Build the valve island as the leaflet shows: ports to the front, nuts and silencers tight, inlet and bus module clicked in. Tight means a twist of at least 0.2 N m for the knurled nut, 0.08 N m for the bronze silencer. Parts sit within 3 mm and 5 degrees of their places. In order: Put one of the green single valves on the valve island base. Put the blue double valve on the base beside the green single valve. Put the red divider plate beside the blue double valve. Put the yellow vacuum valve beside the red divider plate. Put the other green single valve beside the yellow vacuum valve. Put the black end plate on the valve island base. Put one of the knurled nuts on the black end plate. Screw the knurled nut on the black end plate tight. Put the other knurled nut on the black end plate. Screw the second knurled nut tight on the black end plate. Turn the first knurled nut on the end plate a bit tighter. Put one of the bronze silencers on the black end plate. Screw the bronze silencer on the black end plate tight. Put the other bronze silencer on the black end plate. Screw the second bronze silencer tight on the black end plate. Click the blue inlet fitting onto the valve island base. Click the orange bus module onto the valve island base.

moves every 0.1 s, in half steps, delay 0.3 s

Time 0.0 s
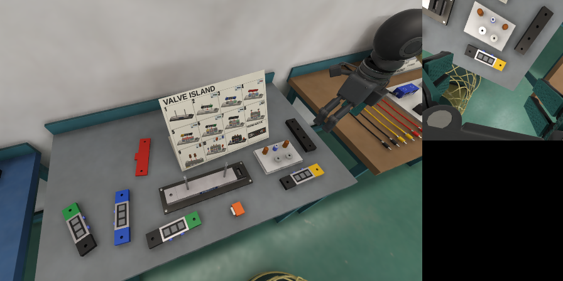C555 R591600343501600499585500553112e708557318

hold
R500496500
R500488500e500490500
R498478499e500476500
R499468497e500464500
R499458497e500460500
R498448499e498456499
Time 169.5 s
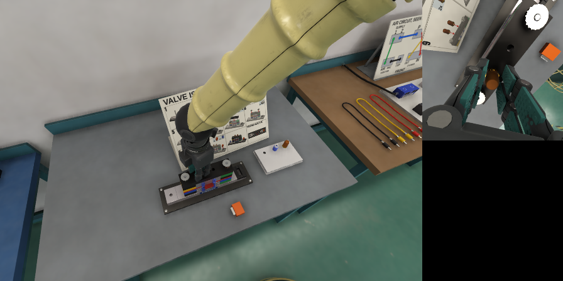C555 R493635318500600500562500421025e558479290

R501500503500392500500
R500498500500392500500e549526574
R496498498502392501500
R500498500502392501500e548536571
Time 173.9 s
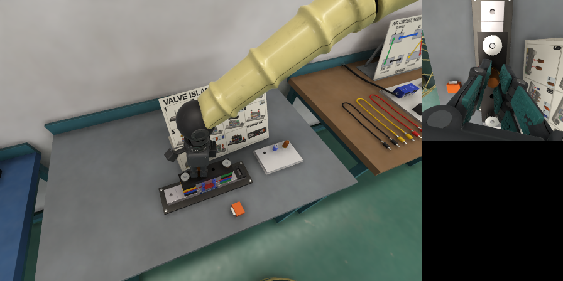C555 R493635318500600500503500600016e588503334

R501502498498618499500
R501502498498618499500e450456429
R501504498499618497500
R499504497499616497500e447466426
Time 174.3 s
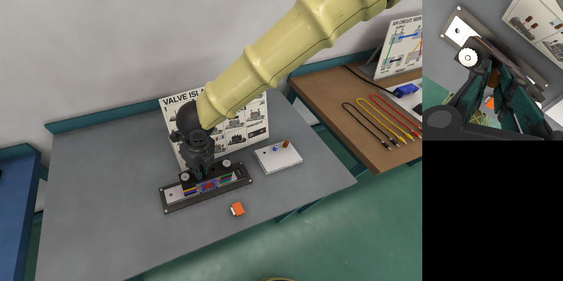C555 R493635318500600500579500561016e580492322

R499504497499616497500
R501504498501618498500e447476421
R501504498501618498500
R501504498499618497500
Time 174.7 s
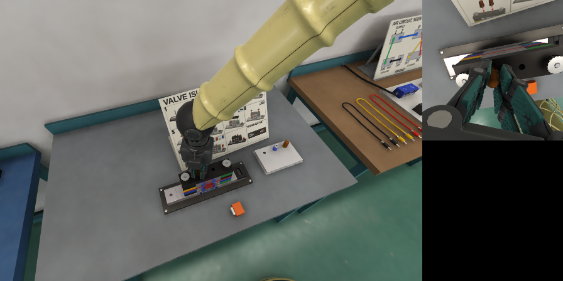C555 R493635318500600500597500477016e570484306

R501504498499618497500e444492422
R501504498499616497500
R501504498501598498500
R499504497501554498500
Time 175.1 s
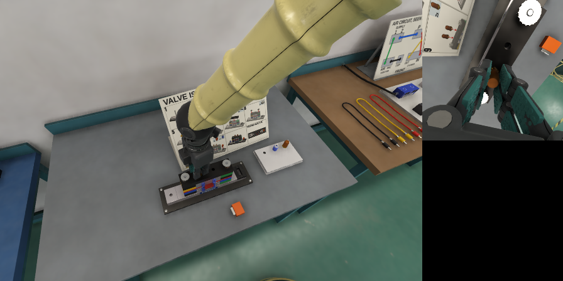C555 R493635318499600500543500410016e559479290

hold
R501504498
hold
R501504498500498500510
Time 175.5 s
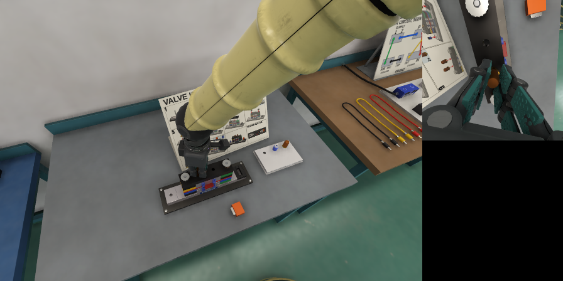C555 R493634318500600500487500401016e551478277

R501504498500498500509
hold
hold
R499500497501482498500e508500515
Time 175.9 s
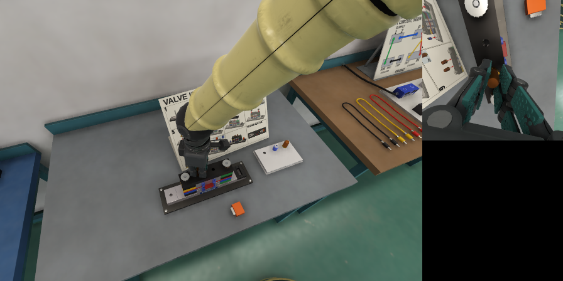C555 R493635318499600500487500401021e551478277

R499500497501440498500
R500500500500404500500
R502500501500390500500
R500498500500388500500e550510575
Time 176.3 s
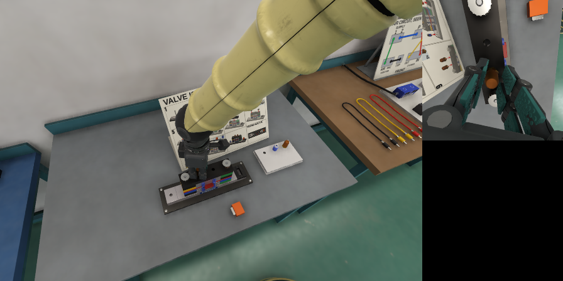C555 R493635318500600501498501400025e551478278

R498498499500390500500
R500500500500390500500
R500500500500390500500e549524574
R499498497500390500500
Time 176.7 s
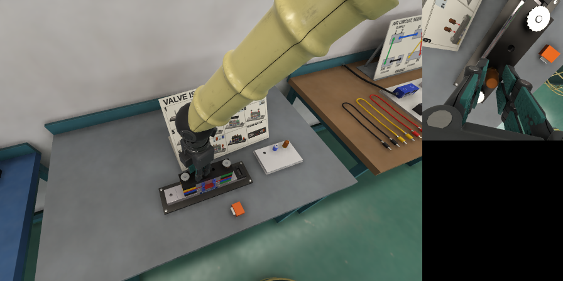C555 R493635318500600500572500431025e560480292

R500498500500390500500e550532575
R500500500500390500500
R500500500500390500500e546542570
R498500499502390501500
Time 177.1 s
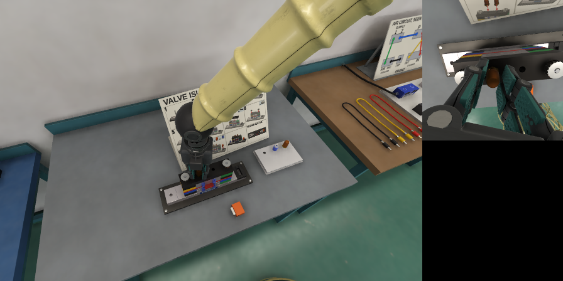C555 R493635318500600500600500507025e570484307

R500500500502390501500e541546563
R501500498500390500500
R500500500500392500500e537550554
R500500500500390500500
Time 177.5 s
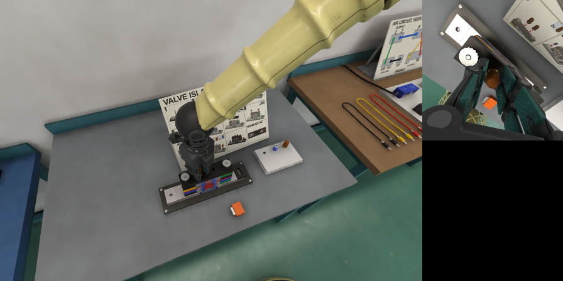C555 R493635318500600501561500579025e580493322

R500498500500390500500e529546543
R501498498502390501500e525544538
R501500498502392501500
R500502500501394498500e518540530
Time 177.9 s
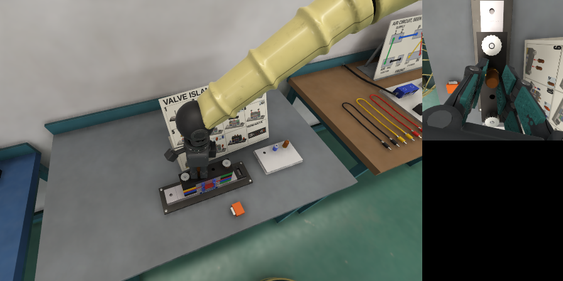C555 R493635318500600500483500598025e588503334

R498500499501396498500
R498500499502396501500e516538525
R501498498502394501500
R501500498500394500500e514534521
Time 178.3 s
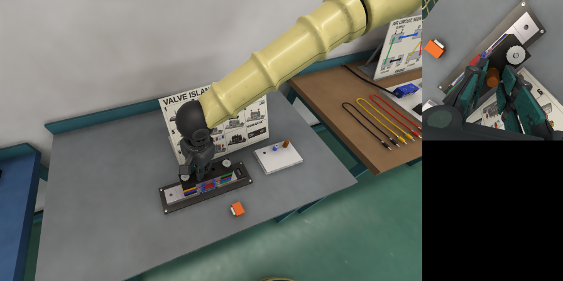C555 R493635318501600500417500555025e593512341

R500500500500396500500
R500502500500400500500e511530517
R498498499500426500500
R499500497500460500475
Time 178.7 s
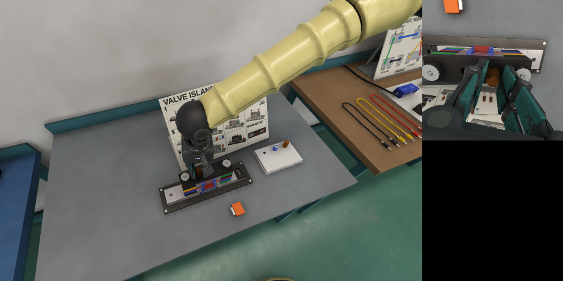C555 R493635318500600500402500479025e596520346

R501500498500484500500
hold
hold
R500498500502506501500
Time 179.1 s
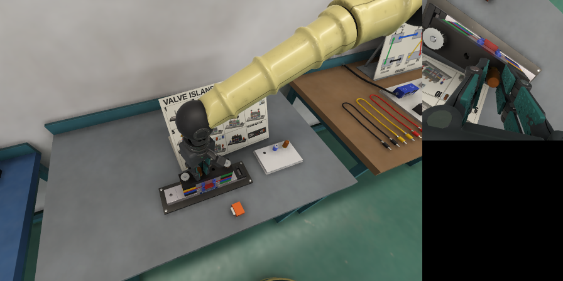C555 R493635318500600500422500437018e597524349

R500498500500540500500e497494496
R500498500500578500500
R500498500500600500500e491470484
R500498500500606500500e489472483
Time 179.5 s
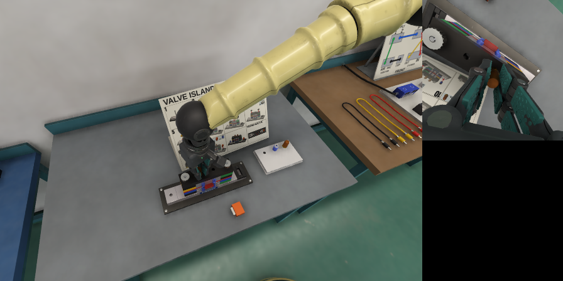C555 R493635318500600500419500441016e597524349

R500498500500608500500
R500498500500608500500e485466478
R500500500500606500500
R500500500498606499500e484464475
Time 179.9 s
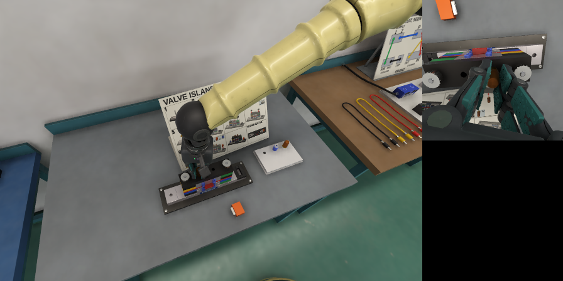C555 R493635318500600500401500511016e596519346

R500500500498608499500
R500500500500610500500e479460468
R500500500500612500500
R500500500500612500500e474456461
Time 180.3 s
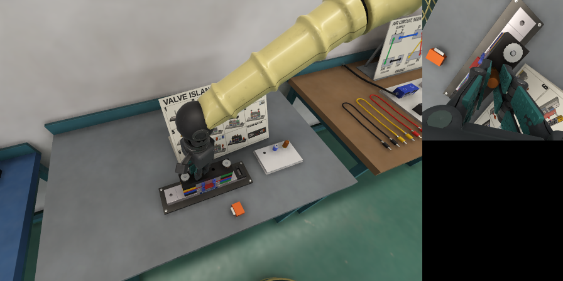C555 R493635318500600500439500579016e592511341

R500500500500612500500
R498500499498614499500
R499500497498616499500e461452442
R499500497500616500500
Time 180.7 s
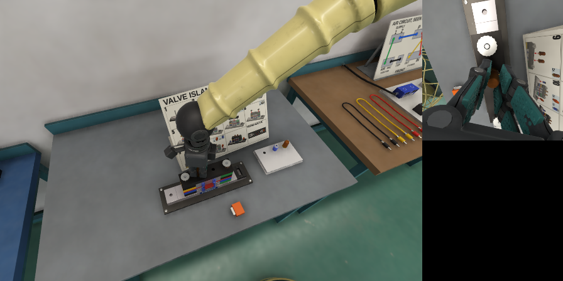C555 R493635318500600500519500598016e587502333

R501502498500616500500e457456433
R501502498498618499500
R501502498498618499500e450464428
R499502497498618499500
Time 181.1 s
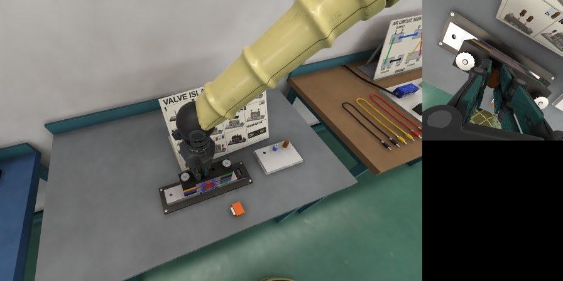C555 R493635318500600500587500549016e579491320

R499502497499618497500e448472424
R499502497499616497500
R501502498501616498500e448482424
R501502498501618498500
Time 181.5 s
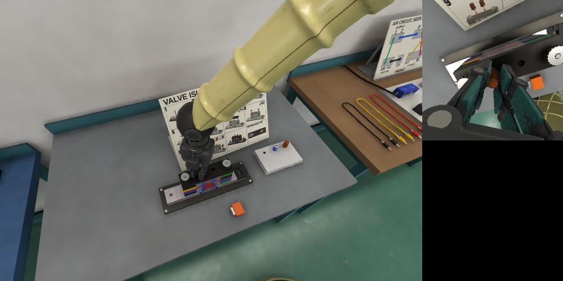C555 R493635318499600500593500462016e569483305

R501502498499618497500
R501504498499618497500e447498421
R501504498499614497500
R501504498501576498500
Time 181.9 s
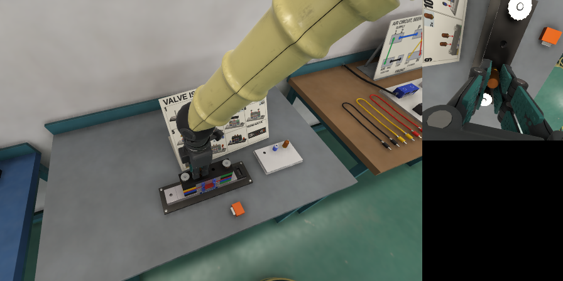C555 R493635318499600500529500404016e558479289

R501504498501530498500
hold
hold
R501504498500498500510
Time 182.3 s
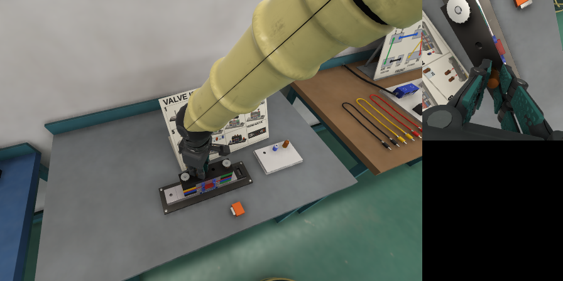C555 R493635318500600500462500407016e549479274

R501504498500498500509
R501502498
hold
R499500497499482497500
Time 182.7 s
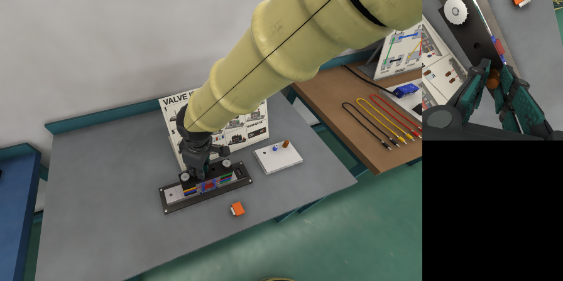C555 R493635318499600500461500408026e548479274

R498500499501440498500e524498540
R500500500500408500500
R502500501500396500500
R500498500500394500500e545506568
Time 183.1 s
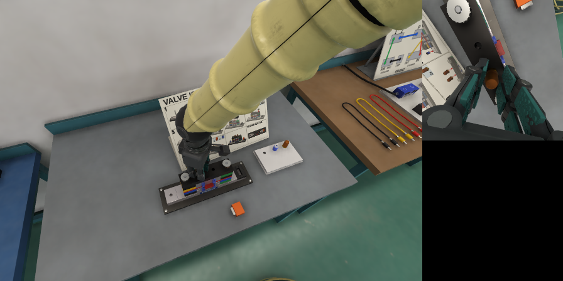C555 R493635318500600500472500404025e549479274

R498498499500394500500
R500498500500394500500
R500500500500394500500e546516570
R500500500500394500500
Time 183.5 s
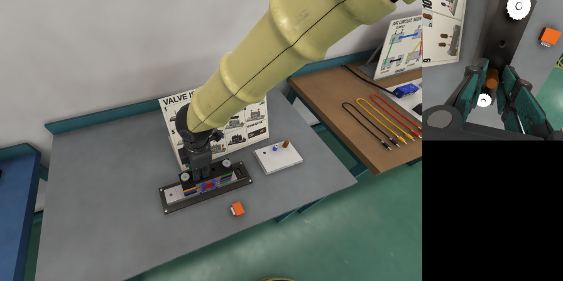C555 R493635318500600500548500412025e557479288

R500500500500394500500e550526572
R499498497499394502500
R499498497500396500500e546534570
R500500500502396501500
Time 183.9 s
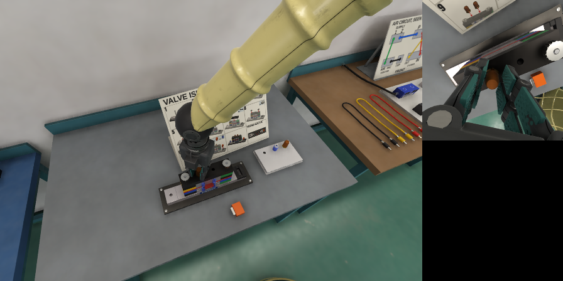C555 R493636318501600500597499474025e567483303

R500500500500394500500
R501500498500394500500e541546563
R500500500500394500500
R500500500502394501500e535546553
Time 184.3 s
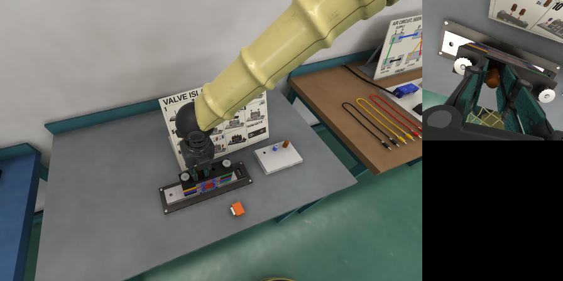C555 R493635318500600500586500551025e577490318

R498500499502394501500
R498498499500408500500e526540539
R501498498500442500500
R501500498500472500475
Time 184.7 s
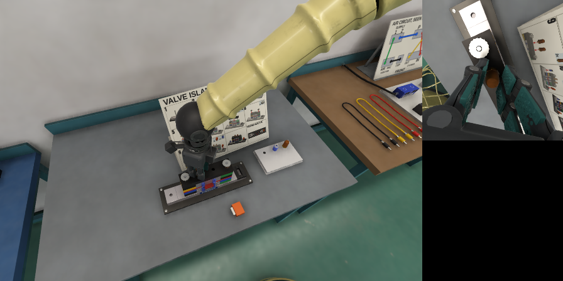C555 R493636318500600500522500598025e585500330

R499500497500490500500
hold
R500500500500500500500
R500500500500518500500
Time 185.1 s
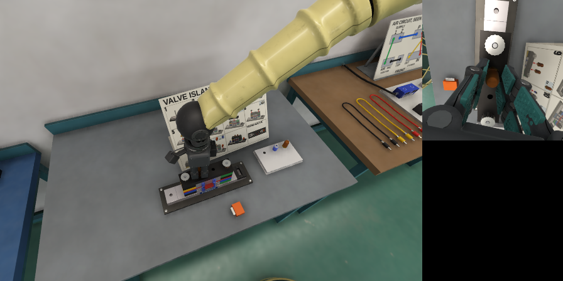C555 R493635318500600500483500599018e589505336

R500500500500560500500e486478479
R500500500500598500500
R498500499500612500500e467454452
R499500497498616499500
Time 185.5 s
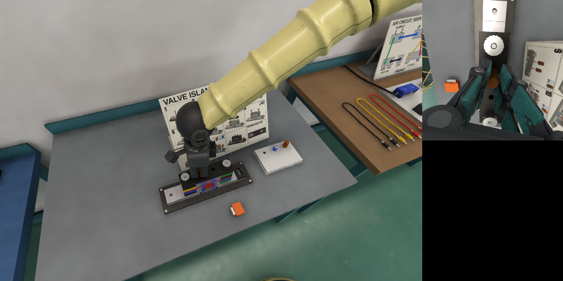C555 R493635318500600500494500600016e588505335

R501500498498618499500e460452440
R501500498498618499500
R501500498498616499500e453458431
R499502497501616498500e452462429
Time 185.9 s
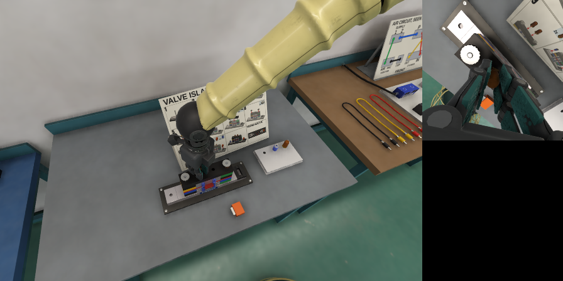C555 R493635318500600500571500571016e582496326

R499502497501618498500
R501502498498618499500
R501500498498618499500e448474424
R501500498500620500500e447478421
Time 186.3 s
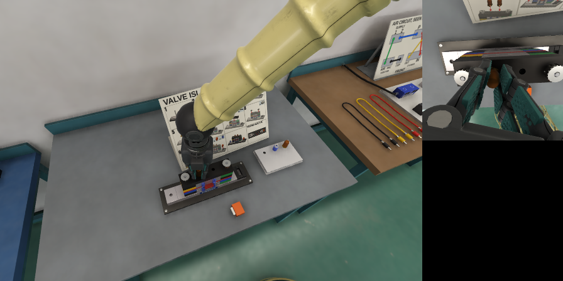C555 R493635318500600500600500491017e573486311

R501500498501618498500
R501500498501604498500e453490431
R499500497501560498500
hold
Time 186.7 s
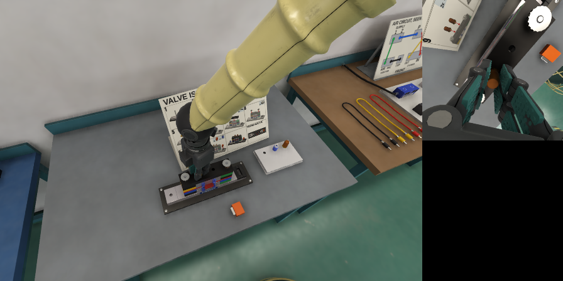C555 R493635318499600500555500417017e562480295

R501500498
hold
R501500498500500500511
hold
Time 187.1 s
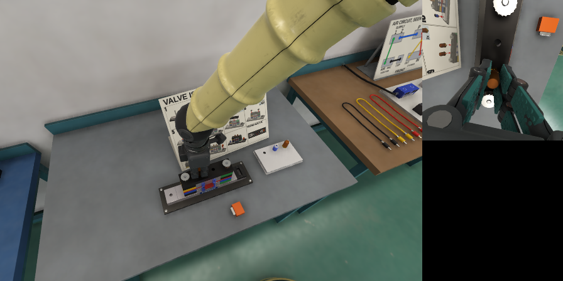C555 R493635318500600500522500402016e556479286

hold
hold
hold
hold
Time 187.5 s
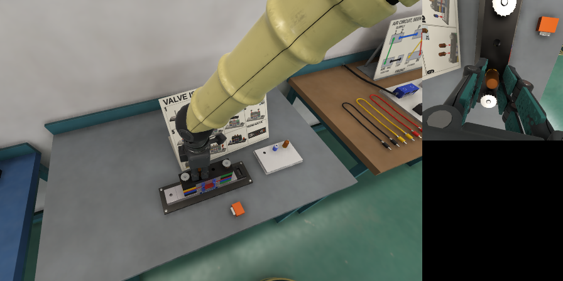C555 R493635318500600501521500402027e556479286

R502480501
R510460503500494500507
R538450518500478500500
R568458534500460500500
R590488549500448500500e594486567
R598518553500442500500
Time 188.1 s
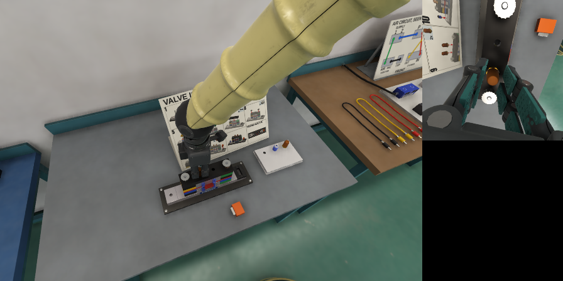C555 R494631319500600501523500403028e559477285

R600532554500438500500
R598532553501438498500
R599530552501440498500e590522574
R601532553501440498500e597526573
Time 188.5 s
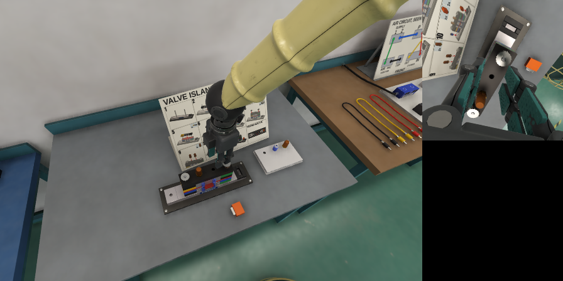C555 R512628328499600500556501417034e578473297

R602534555500440500500
R599532556500438500500
R601532553503438499500e601534553
R601530553503440499500e605538546
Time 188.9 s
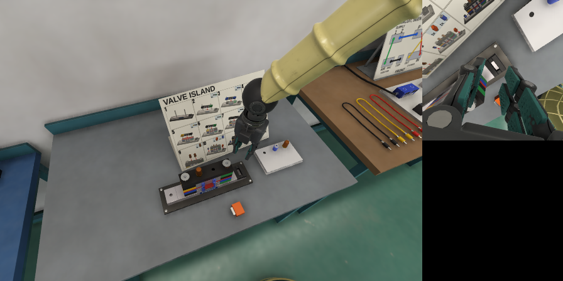C555 R534635340500600500587500451034e598478314

R600530554503440499500e610542541
R599532556503440499500e611546535
R596530554503442499500e607548529
R590528549502446496500e580534516
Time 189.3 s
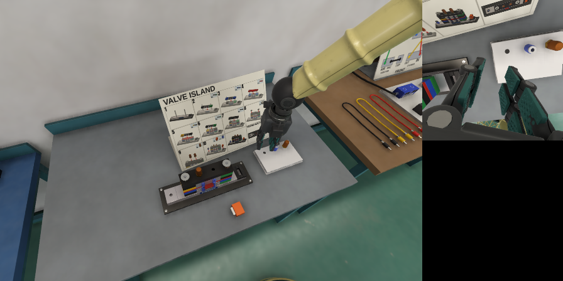C555 R556642351499600500600501496034e622486327

R567520536502460496500e533510502
R542512523501474498500e500494496
R519502510503488499500e491490495
hold
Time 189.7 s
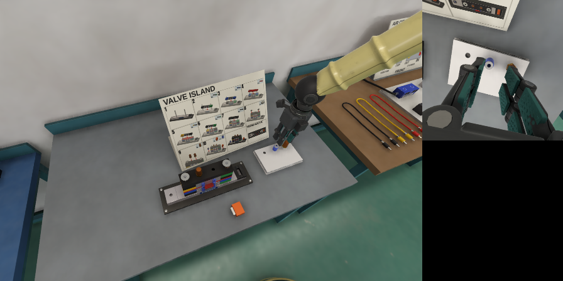C555 R577649363499600499592501539034e645496333

R501496498501500498500
hold
hold
R504514500e472494501
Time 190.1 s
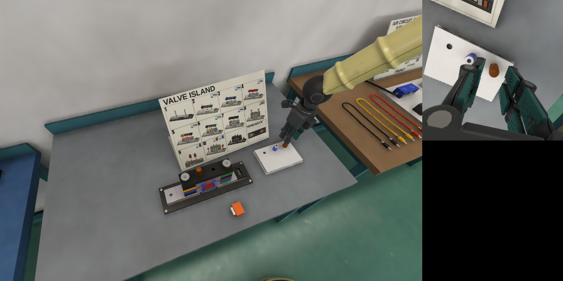C555 R583651366499600500587501550034e646496333

R506526497e452494504
R504534497
R501536498
R503536499
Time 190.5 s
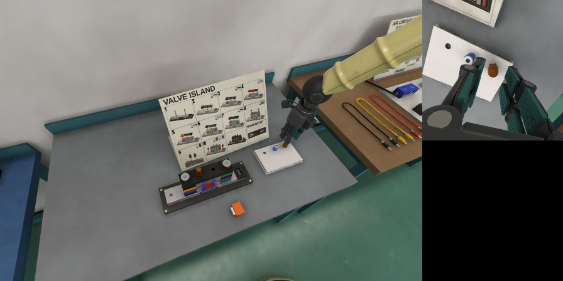C555 R584652366500600500587500550034e644495333

R502530501
R498514499
R499502497
hold
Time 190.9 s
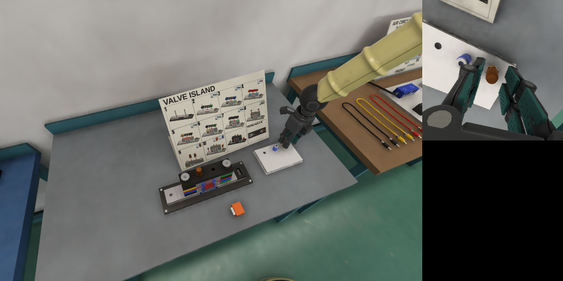C555 R585660366500600500587500550034e637498336

R501498498500500500466
hold
hold
hold
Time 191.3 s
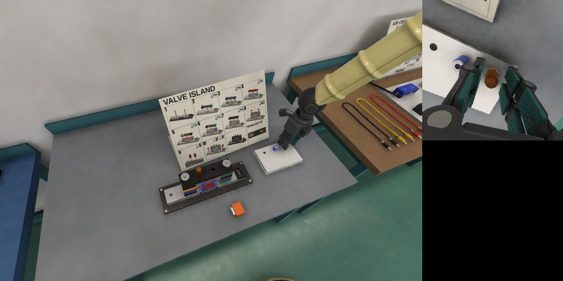C555 R585662366500600500587500550034e635499337

hold
hold
hold
hold
